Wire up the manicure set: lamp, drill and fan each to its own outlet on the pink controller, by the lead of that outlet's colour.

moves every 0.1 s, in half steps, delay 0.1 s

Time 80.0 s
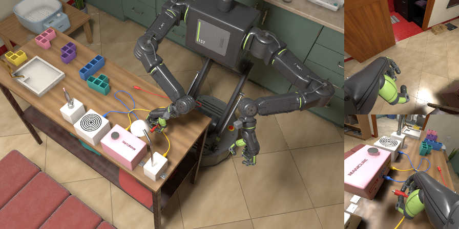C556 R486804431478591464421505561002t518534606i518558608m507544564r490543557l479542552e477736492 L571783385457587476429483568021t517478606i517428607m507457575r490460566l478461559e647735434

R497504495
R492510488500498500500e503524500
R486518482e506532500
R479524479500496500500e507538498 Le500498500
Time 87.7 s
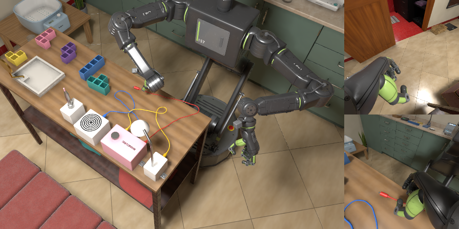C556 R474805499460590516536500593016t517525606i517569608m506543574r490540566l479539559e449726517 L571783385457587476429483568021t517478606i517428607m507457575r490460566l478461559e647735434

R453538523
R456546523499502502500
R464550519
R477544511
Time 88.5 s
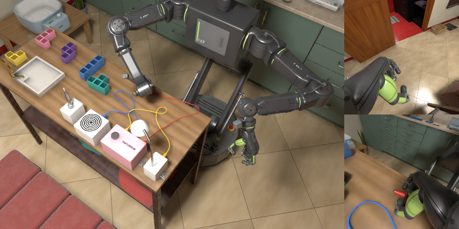C556 R463821504460590517539500592016t517525606i517569608m506543574r490540566l479539559e445735522 L571783385457587476429483568021t517478606i517428607m507457575r490460566l478461559e647735434

hold
Rt500505500i500495500
hold
hold
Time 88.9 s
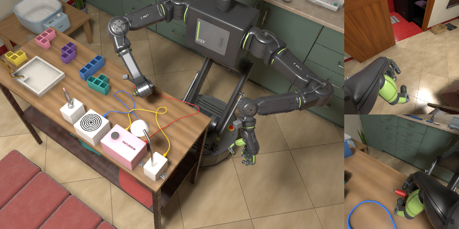C556 R463822504460590517539500592013t517527606i517567608m507543574r490540566l479539559e445736522 L571783385457587476429483568021t517478606i517428607m507457575r490460566l478461559e647735434

Ri501495500
R500500503i501495500
Rt500502500
Rt500503500i500495500
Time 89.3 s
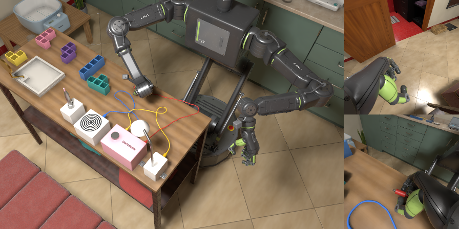C556 R463822504460590517539500592007t518530606i518561608m507543574r490540566l479539559e445736522 L571783385457587476429483568021t517478606i517428607m507457575r490460566l478461559e647735434

Rt500504500i500495500
Rt500504500
Rt500500499i500499499
Rt500503498i501496497m500500498r500500498l500501498
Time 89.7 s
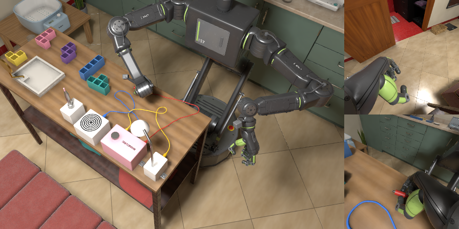C556 R463821504460590517539500592003t518532607i518558608m507543574r490540566l479539559e445736522 L571783385457587476429483568021t517478606i517428607m507457575r490460566l478461559e647735434

Rt501507497i502493496m500500497r500500497l500500497
Rt501505498i501495498m500500497l501500497
Rt500501499i500498499m500500497r500500497l501500497
Rm500500497r500500497
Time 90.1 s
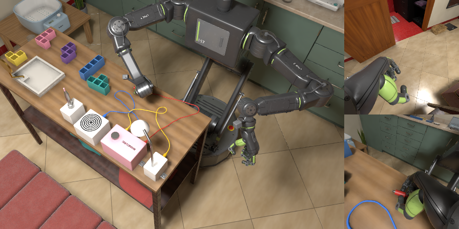C556 R463822504460590517539500592002t518534606i519557607m507543571r491540563l479539557e445736522 L571783385457587476429483568021t517478606i517428607m507457575r490460566l478461559e647735434

Rm500500497l500500498
Rm500500497r500500497l500500498
hold
R500490503m500500497r499501498l500501499
R497476500498498499500
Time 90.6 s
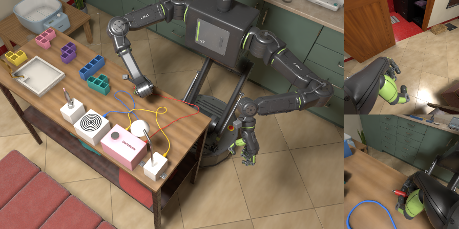C556 R463822504460590517539500592002t518533605i518558607m507544567r491540559l479539554e445736522 L571783385457587476429483568021t517478606i517428607m507457575r490460566l478461559e647735434

R484448494497486500500
R469424486493472502500m500501499r500502499l500501499
R450424478490456502500
R432438472489444501500e495446527
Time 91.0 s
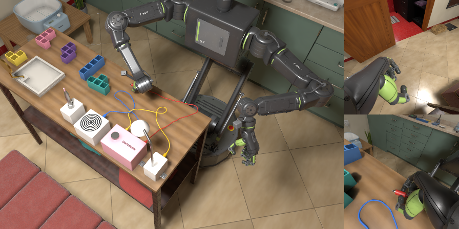C556 R459812502459591510529502596003t518533605i518558607m507544565r490541558l479540553e444729525 L571783385457587476429483568021t517478606i517428607m507457575r490460566l478461559e647735434

R420452467489440501500t500502499i501496498r500501499e491452537
R413462466487438499500t500503499i501495498m500500499l500501499e487464548
R407474466489438498500t500504498e481480561
R404484469489438498500t500504498i501494497r500500499e475504574
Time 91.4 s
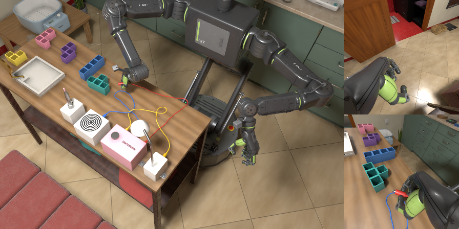C556 R443801493460590484486511598003t518534606i519558607m507545564r490543557l478541552e441719534 L571783385457587476429483568021t517478606i517428607m507457575r490460566l478461559e647736434

R401496474488438495500t500505497i501493496e470528588
R398506483490440494500t500505497m500501499e473538594
R403516495490444494500t501507497i502491496e480542592
R415524503491450495500e488536580
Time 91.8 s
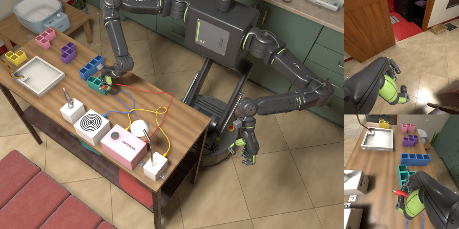C556 R423800486477590462445520581002t518534605i518558607m507545563r490543556l478542551e436722551 L571783385457587476429483568021t517478606i517428607m507457575r490460566l478461559e647736434

R434522509493460496500e494526564
R454516510495472496500
R476508506497486497500
Rt500506497i500493496
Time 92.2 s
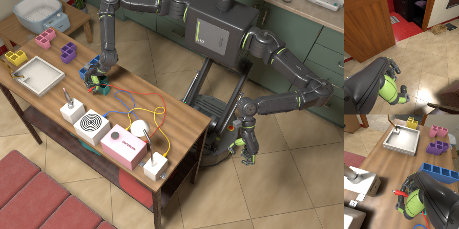C556 R410804487492588454426525562002t518534606i520557608m507545563r490543556l478542551e434728565 L571783385457587476429483568021t517478606i517428607m507457575r490460566l478461559e647736434

R502500501499500502500t500503498i500495498r499501499l500500499
Rt500502499i500496499r500501500
Ri501496498m500499501l501500500
Rr500500501
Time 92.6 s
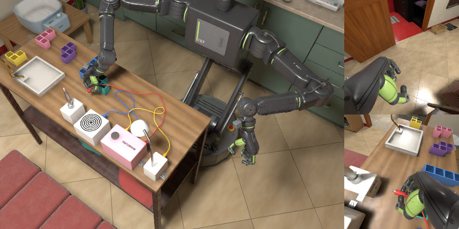C556 R408805487494588453423526559002t518534606i518557608m507545563r490543556l478542551e434728565 L571783385457587476429483568021t517478606i517428607m507457575r490460566l478461559e647736434

Rl501499501
hold
R501498498
hold
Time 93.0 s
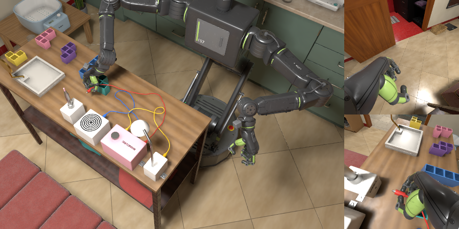C556 R408805487494588453423526559002t518533607i519557608m507544563r490543557l479541551e434729565 L571783385457587476429483568021t517478606i517428607m507457575r490460566l478461559e647736434

hold
hold
hold
hold
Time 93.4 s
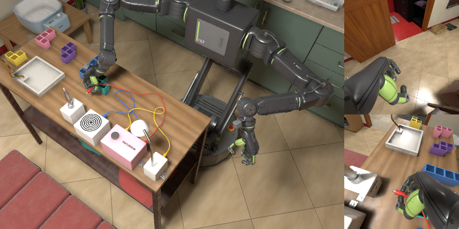C556 R408805487494588453423526559002t518533607i519557608m507544564r490543557l479541552e434729565 L571783385457587476429483568021t517478606i517428607m507457575r490460566l478461559e647736434

R495498493500498500500
R489498482
R481498473499496502500
R478500467497496503500
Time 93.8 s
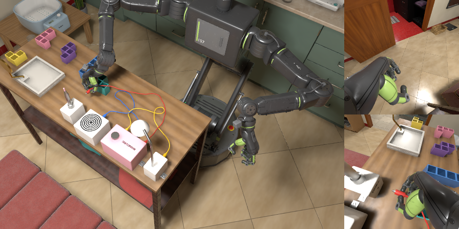C556 R407805485495588453423526558002t518533607i519557608m507544564r490543557l479541552e434729563 L571783385457587476429483568021t517478606i517428607m507457575r490460566l478461559e647736434

R478510470499496502500
R481520473499498502500
R489524485499498502500
R495522496
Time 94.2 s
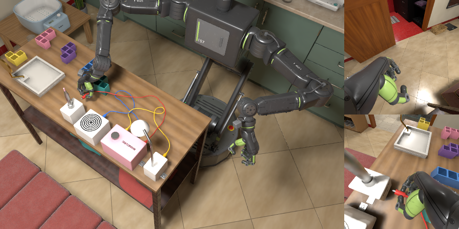C556 R402808478495588452421526556002t518533607i519557608m507544564r490543557l479541552e434730557 L571783385457587476429483568021t517478606i517428607m507457575r490460566l478461559e647736434

R499520502t500503498m500500501
R502514501
R502506501 L502498501
hold
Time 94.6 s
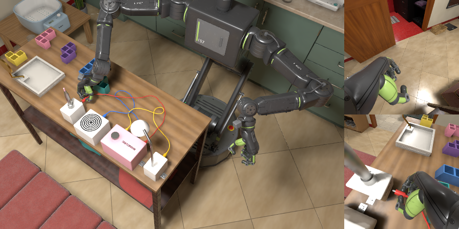C556 R401812477495587452421526555002t518533607i519557608m507544564r490543557l479541552e435732555 L571783385457587476429483568021t517478606i517428607m507457575r490460566l478461559e647736434

hold
hold
hold
R498502499504502498500
R497504495507502495500
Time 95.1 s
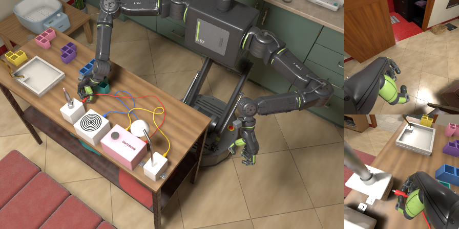C556 R401813477495587452421526556002t518533606i519557608m507544564r490543557l479541552e434732555 L571783385457587476429483568021t517478606i517428607m507457575r490460566l478461559e647736434

R497502495505500497500
R497498497
R497498497
R497498495
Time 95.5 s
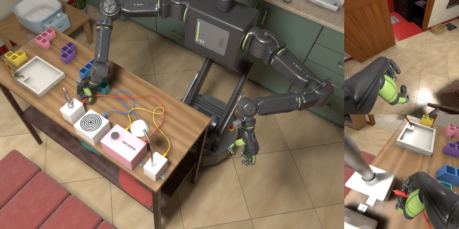C556 R400814476496589455422525557002t518533606i519557608m507544564r490543557l479541552e435733552 L571783385457587476429483568021t517478606i517428607m507457575r490460566l478461559e647736434

R497498492
R497498492
R497496495
Rt500504498
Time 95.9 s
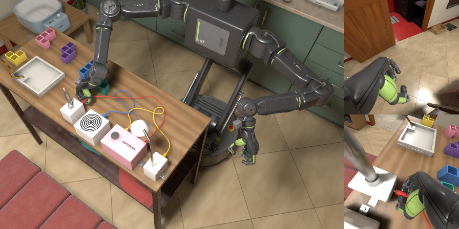C556 R400814475496589455422525557002t518534606i519557608m507544564r490543557l479541552e435733550 L571783385457587476429483568021t517478606i517428607m507457575r490460566l478461559e647736434

Rt501505497i501494497m500500499l500501500
Rt501506497i501493497r500500499
R500498497t501508496i501491496
Rt502513493i502486492
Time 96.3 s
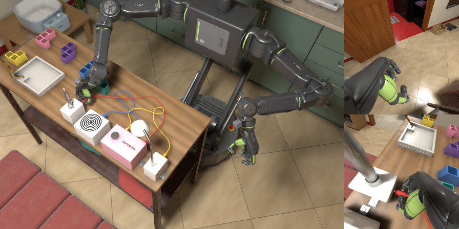C556 R400814474496589455422525557002t517534606i519557608m507544564r490543557l478542551e435733550 L571783385457587476429483568021t517478606i517428607m507457575r490460566l478461559e647736434

Rt503516491i504484490
R500496494t503516491i503484490
R499494492
R498494490m500501499
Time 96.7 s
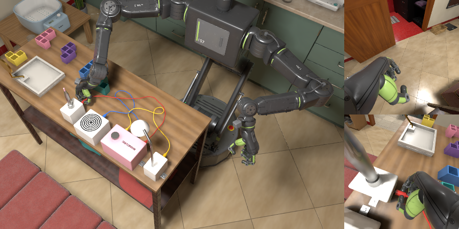C556 R399814474496589455422525557001t517534606i519557607m507544564r490543556l478542551e435733550 L571783385457587476429483568021t517478606i517428607m507457575r490460566l478461559e647736434

R498494487
R496494486
R495494485
R493494483
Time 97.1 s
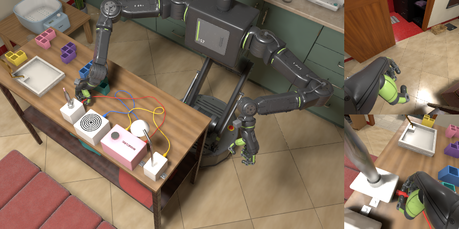C556 R399814474496589455422525557001t516535605i519557607m507545563r490543556l478542551e435733548 L571783385457587476429483568021t517478606i517428607m507457575r490460566l478461559e647736434

R493494483
hold
hold
hold
